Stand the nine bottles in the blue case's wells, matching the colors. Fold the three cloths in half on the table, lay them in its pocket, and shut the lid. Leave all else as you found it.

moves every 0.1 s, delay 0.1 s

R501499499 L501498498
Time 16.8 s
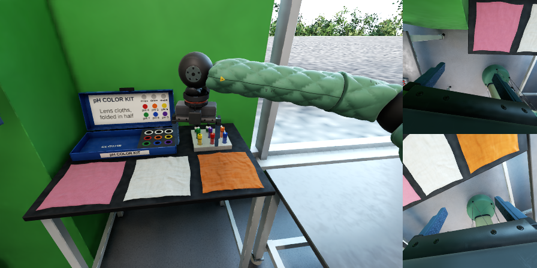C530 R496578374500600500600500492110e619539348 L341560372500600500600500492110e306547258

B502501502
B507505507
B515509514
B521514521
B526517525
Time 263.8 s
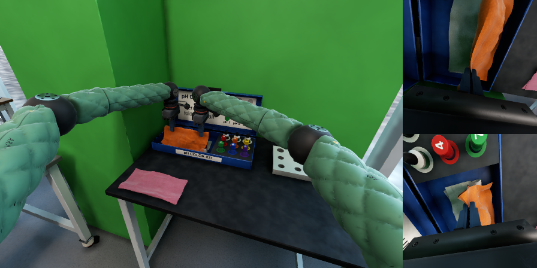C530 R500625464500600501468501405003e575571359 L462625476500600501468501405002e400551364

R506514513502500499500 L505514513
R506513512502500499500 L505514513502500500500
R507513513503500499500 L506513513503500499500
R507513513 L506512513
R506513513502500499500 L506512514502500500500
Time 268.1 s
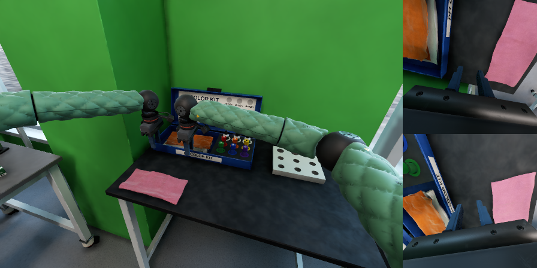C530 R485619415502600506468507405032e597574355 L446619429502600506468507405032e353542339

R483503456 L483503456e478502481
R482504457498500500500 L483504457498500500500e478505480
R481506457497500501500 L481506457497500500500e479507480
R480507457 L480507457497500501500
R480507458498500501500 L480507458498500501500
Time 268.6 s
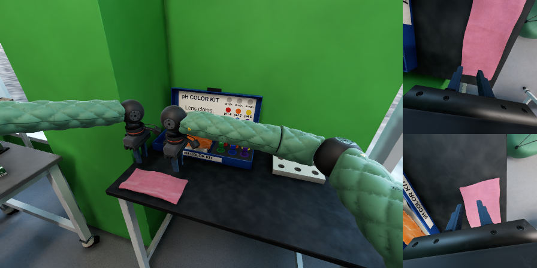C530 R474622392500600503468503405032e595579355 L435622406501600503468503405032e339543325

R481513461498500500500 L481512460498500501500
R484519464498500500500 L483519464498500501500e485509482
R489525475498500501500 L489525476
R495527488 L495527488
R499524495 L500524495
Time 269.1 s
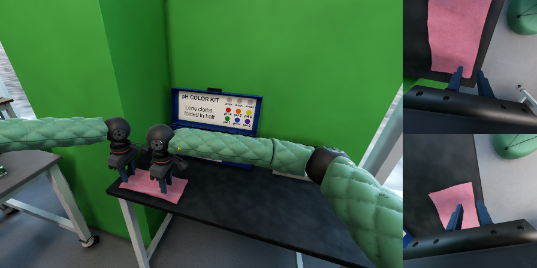C530 R467633378500600500468500405032e591588355 L428633391500600501468501405032e331548316

R500517498 L500517497499500500500
R501507499 L500507499
R501501498
hold
hold
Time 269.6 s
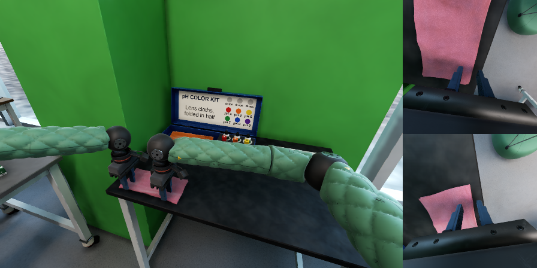C530 R467638377500600500468500405032e591590354 L428638390500600500468500405032e331550316

hold
hold
L502499499
R501498499 L503498499
hold
hold
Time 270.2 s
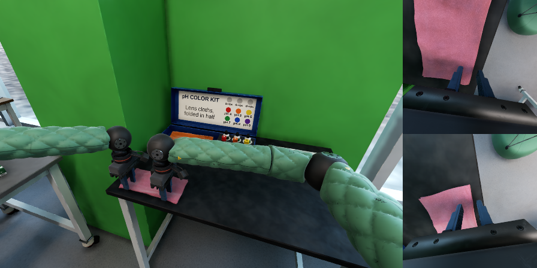C530 R467638377500600500468500405032e591590354 L428638391500600500468500405032e331550317

hold
R501501499 L501501499
R501506499 L501506499
R501509499 L501509499
R501510499 L501509499
R501508499 L501508499
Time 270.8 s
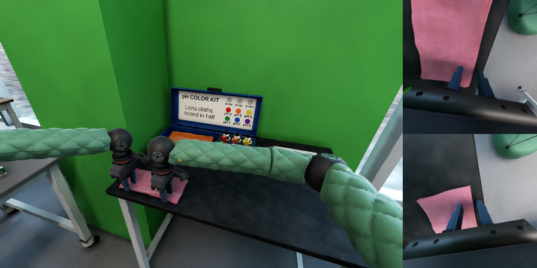C530 R467642377500600500468500405032e591592354 L428641391500600500468500405032e331551317

R501507499 L500507499
R500506499 L500506499
R500503499 L501503499
R501502499 L501501499
hold
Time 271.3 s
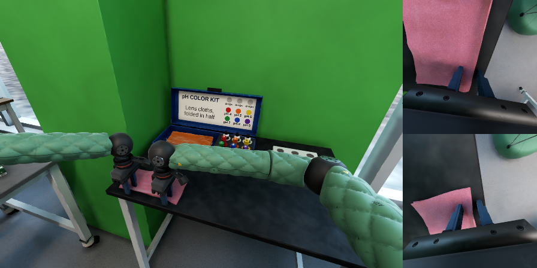C530 R467645378500600500468500405032e591593354 L428645391500600500468500405032e332553318

hold
hold
R501502501500500500495 L501501500500500500495
R502501504 L502501503
R503501506499500500495 L503500505499500500495
R503501506 L503500505499500500495
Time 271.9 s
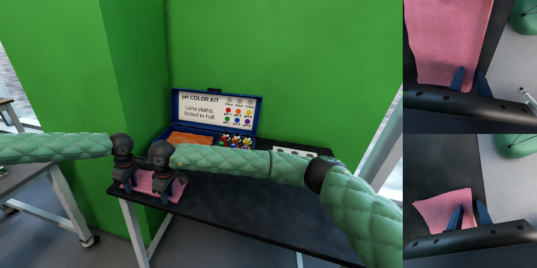C530 R468645379500600500468500405025e591593354 L429645392500600500468500405026e332553319

R502501504500501500495 L502500504
L501500501500500501495
R501501499500500500497 L501500500
hold
hold
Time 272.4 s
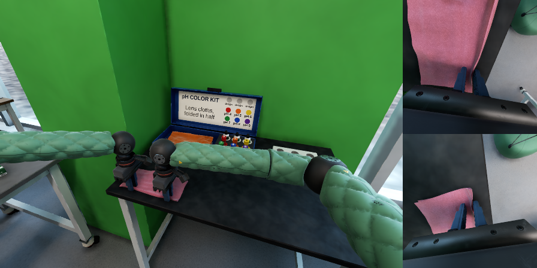C530 R468645380500600500468500405017e591593354 L429645393500600500468500405017e333553320

R501501499500500500495 L501501499500500500495
hold
R501501498500500500496 L501500499500500500496
hold
R501501499500500500497 L501501499500500500497
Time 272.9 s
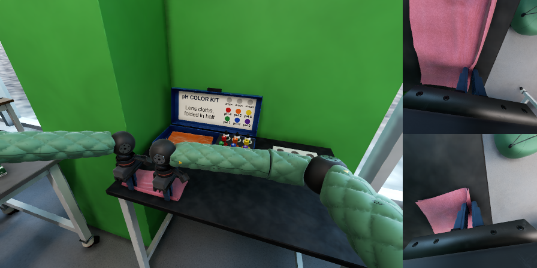C530 R468645380500600500468500405010e591593354 L429645394500600500468500405010e333553320

hold
R501501500500500500497 L501500500500500500497
hold
L501501500
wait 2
L501500500
hold
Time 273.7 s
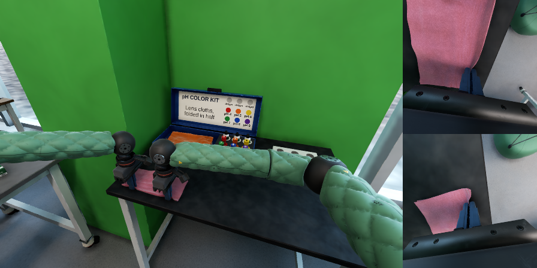C530 R468645380500600500468500405002e591593354 L429645394500600500468499405002e333553320

hold
R502500500
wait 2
R503493502 L502493502
R504484505 L504484504
R505473506 L506473506
R506467506 L506466507e505488506
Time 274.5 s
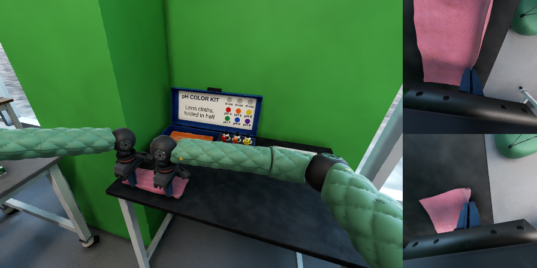C530 R469639382500600500468500405002e592589354 L430639395500600500468500405002e334551320

R507465507 L507464507e506487507
R507465509 L507465507e507488508
R508465510 L507466510e508490509
R508467511 L508466512e509490510
R508469514 L509468513e512490512
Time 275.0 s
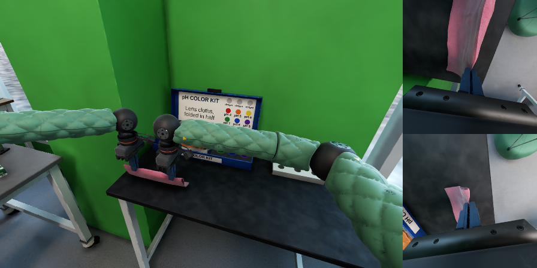C530 R473622387500600500468500405002e594580356 L434622401500600500468500405002e336544323

R509469517 L510468516501501500500
R511471519502500500500 L511471519502501499500
R512472521503500499500 L511473521503500499500
R512476523504500499500 L512475523504500499500
R512478525504500499500 L513477525504500499500
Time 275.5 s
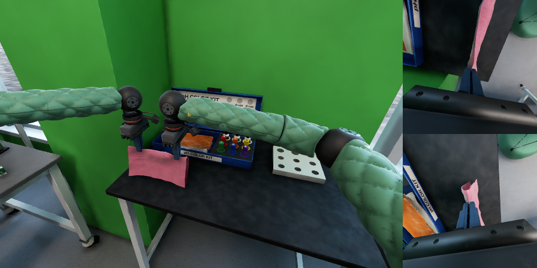C530 R478606399501600504468504405002e596570356 L439606412501600504468504405002e342538328

R513480527503500499500 L514480527503500499500e521493520
R513482528503500499500 L513482527503500500500e522492520
R513484529503500499500 L513483529503500500500e522496520
R513485530503500499500 L513485530503500499500e523501521
R513488531503500499500 L513488531503500499500e524501521
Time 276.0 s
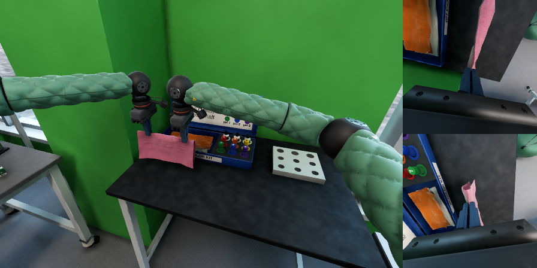C530 R485598415503600508468509406002e596563356 L446598428503600509468509406002e351535336

R512491531504500499500 L513491532503499499500e525502521
R512494532504500499500 L513494532503500499500e526503521
R513496533503500499500 L513496532503500499500e527504521
R513498532503500500500 L512497533503500499500e528505521
R512498531503500500500 L511498532503500500500
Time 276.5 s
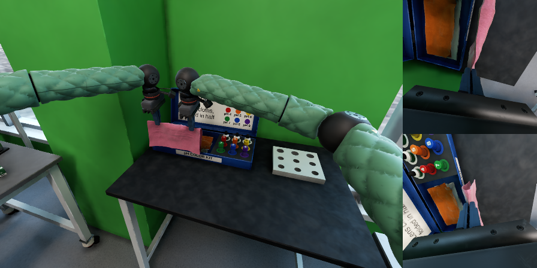C530 R491596433505599513468514406002e594559357 L452596446505599513468514406002e363534345

R512498533503500499500 L512498532503500500500
R512498533 L513498532503500499500
R512498532503500499500 L512498533503500499500e533508520
R512499532504500499500 L512499533504500499500e534508520
R512500532 L513499532e536509519
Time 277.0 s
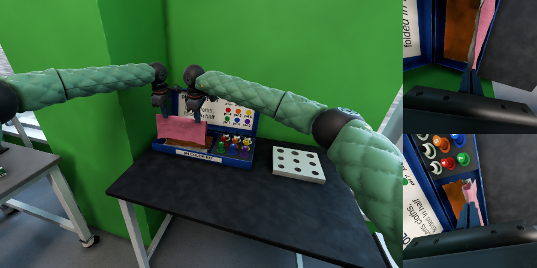C530 R497596451506598518469519407002e589557358 L458596464506598517468519407002e377535353

R512502532503500500500 L513501531503500500500
R512505531 L512504532503500500500
R512508531502500499500 L511508531
R511510530502500499500 L511510530502500500500
R510511528 L511512528502500500500e545517517
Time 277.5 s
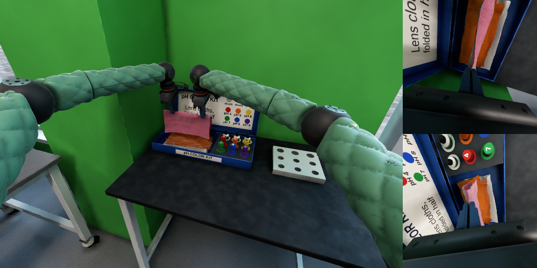C530 R503600469507598520469522407002e580556359 L464600482507598520468522408002e393540361

R510511525502500500500 L510511525502500499500
R509509520 L508508521
R507506515502500500500 L506507515502499500500
R504504510 L505504510
R502501504 L503500504
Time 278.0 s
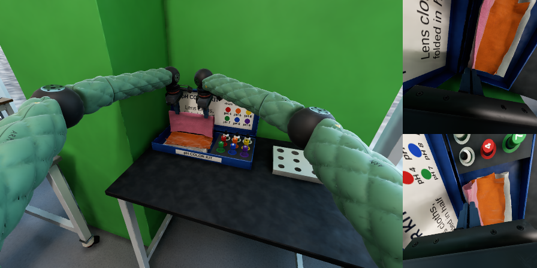C530 R507605480507597522469524408002e573558360 L468605493508597523469524408002e406545365

hold
hold
hold
R501499498
hold
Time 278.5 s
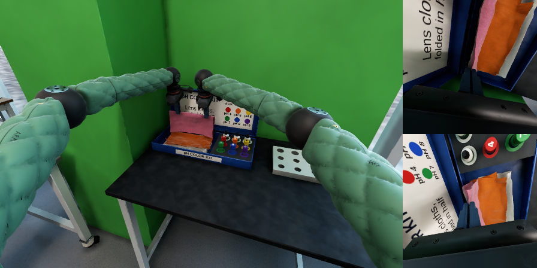C530 R507606480507597523469524408002e572558360 L468606493508597523469524408002e406545366

hold
hold
hold
hold
hold
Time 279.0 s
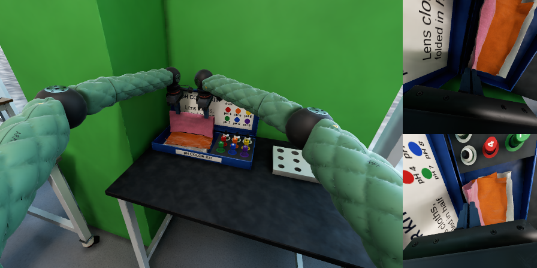C530 R507606480507597523469524408002e572558360 L468606493508597523469524408002e406545366

hold
hold
hold
hold
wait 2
R498502499 L498501499
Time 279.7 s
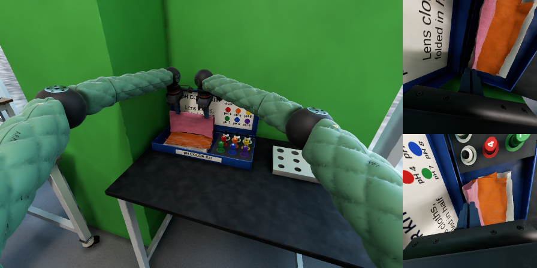C530 R507606480507597523469524408002e572558360 L468606493508597523469524408002e406545366

R495506498 L495506498
R492510494501500499500 L492510494
R492512489 L492512490501500500500
R494512485501500500500 L493511485
R495511482 L495510482501501500500e491509497
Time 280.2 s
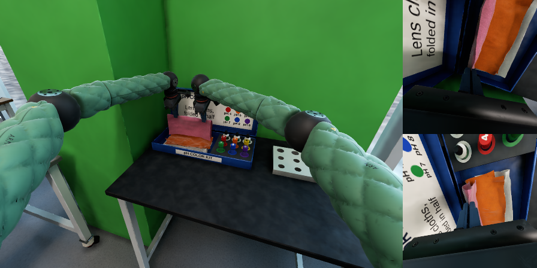C530 R503612476508597524469525408002e574561360 L464612489508597524469525408002e399547364

R496510482 L496509482
R496511483501500500500 L496511483501500500500
R496512484 L496513484
R495514484 L495513484
R495514484 L496513484
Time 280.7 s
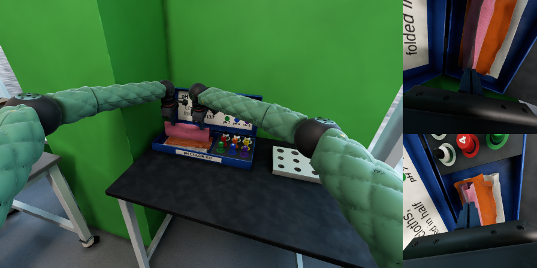C530 R500619468508596525469526409002e581566359 L461619481508597525469526409002e388549360

R496513485 L496513485
R497513485 L497513485e499510500
R496513485 L496513485
R496513484 L496513485
R496513484499500500500 L496513484499500500500
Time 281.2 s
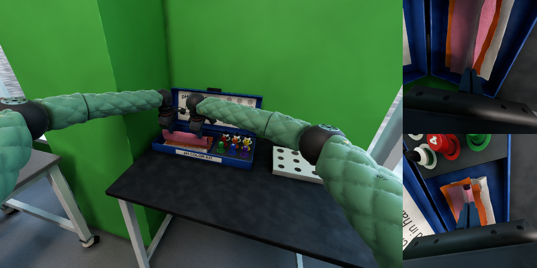C530 R497628460508596525469526409002e584571358 L459627474508596525469526409002e381551357

R496513484 L496513483
R496513484499500501500 L496512484499500500500
R496511485 L496511485
R497508487e493515500 L497508487
R498506489499500500500 L498505490499500500500
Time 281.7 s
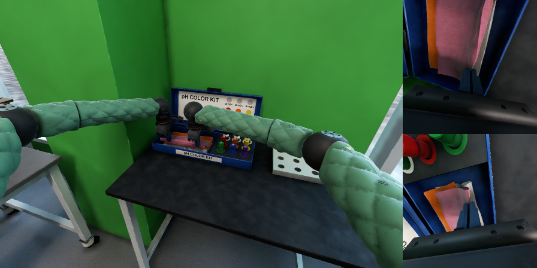C530 R495635453508597524469525408002e587576357 L456635466508597524469525408002e375554354

R499504493 L499503493
R500500496
R500499498 L500499498
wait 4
L500498498
hold
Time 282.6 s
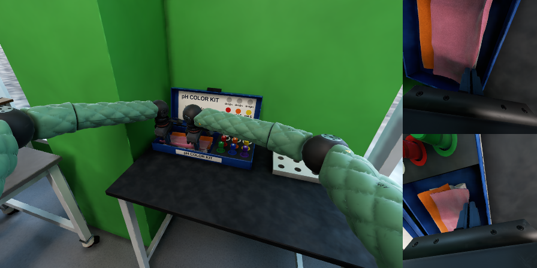C530 R494636451508597523469524408002e587577357 L456636464508597523469524408002e374554354

hold
hold
hold
R501501498 L501500499e510503505
R501503498 L501502499e510504505
Le509509505
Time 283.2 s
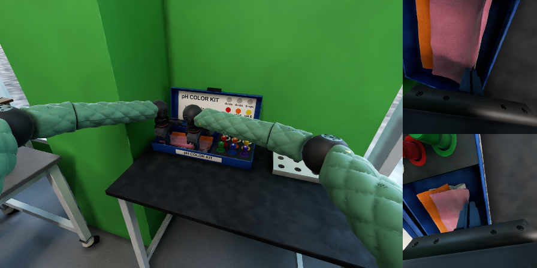C530 R495637451508597523469524408002e588577357 L456636464508597523469524408002e374553354

hold
hold
hold
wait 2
R501498499500500500520 L501498499500500500520
hold
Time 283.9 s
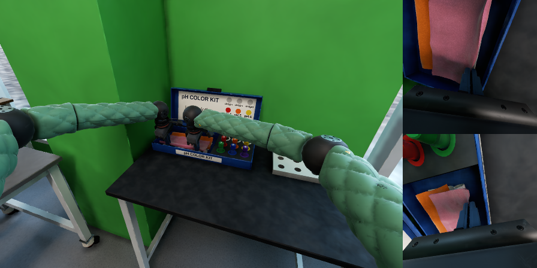C530 R495637451508597523469524408002e588577356 L456637464508597523469524408002e374554354

hold
hold
hold
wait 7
R500491497 L500492497
R500484496 L500484496
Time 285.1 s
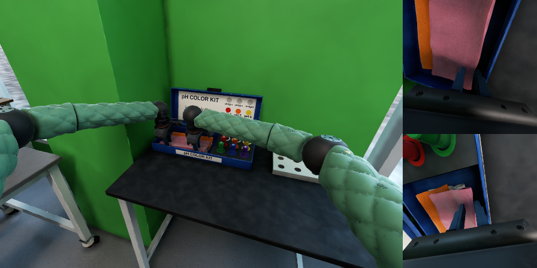C530 R495637451508597523469524408022e588577356 L456637464508597523469524408022e374554354

R501476497 L501475497
R502471497 L502471497500500501500e508493504
R503469498499500501500 L503470497499500501500e511491506
R504471499498500501500 L504470499498500501500e513491506
R504473500 L504473500
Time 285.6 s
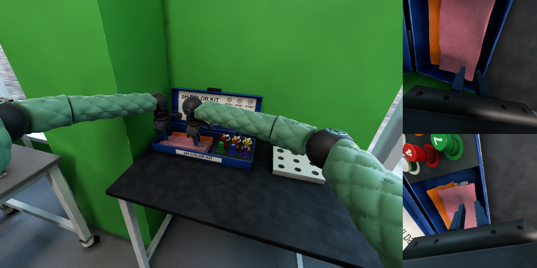C530 R495624450507597522469523408022e589570357 L456623463507597522469523408022e374547353

R503478499499500500500 L504478499
R502482499499500501500 L502482498499500500500
R502487498 L502487498
R502492498 L502492499
R501496499
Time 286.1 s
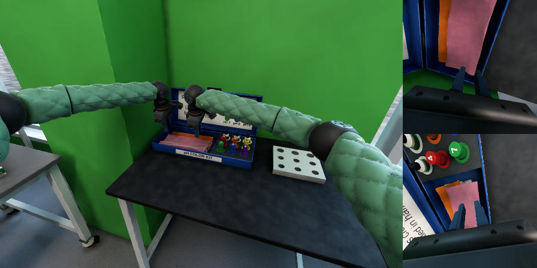C530 R496614450506598520469521407022e590566357 L457614463507598520469521407022e374543353

hold
hold
R507493492499500500538 L504489499501500500522
R514486485498500500500 L507479499502500500500
R522478479497500501500 L512468499503500500500e511493505
